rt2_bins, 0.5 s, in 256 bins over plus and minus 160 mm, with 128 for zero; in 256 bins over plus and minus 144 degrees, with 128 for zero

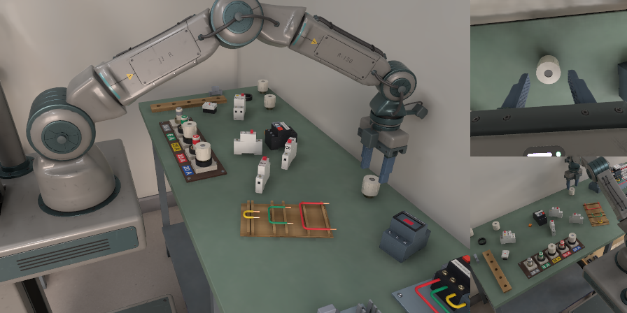R 714 -134 874, 0 0 -100, 0 -100 0, 56. Base. Camera 136 -729 1378, 30 80 -52, 94 -35 0

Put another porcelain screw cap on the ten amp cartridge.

0 129 128 98 128 128 128 124 128 128 128
